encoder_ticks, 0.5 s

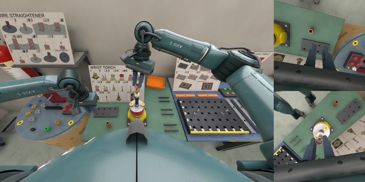R joints 86 17 -76 90 -79 99 -75, 415 -1 344, -22 13 -97, 50 86 0, 19. L joints 79 63 -93 127 -101 84 -115, 348 236 221, 0 0 -100, 0 100 0, 16. Torso joints 502. Base. Head 0 49. Camera 108 0 647, 66 0 -75, 0 -100 0
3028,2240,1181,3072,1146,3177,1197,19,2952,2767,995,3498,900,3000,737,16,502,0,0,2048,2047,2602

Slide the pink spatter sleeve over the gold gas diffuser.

3006,2247,1167,3079,1125,3157,1189,0,2952,2767,995,3498,900,3000,737,16,502,0,0,2048,2047,2601
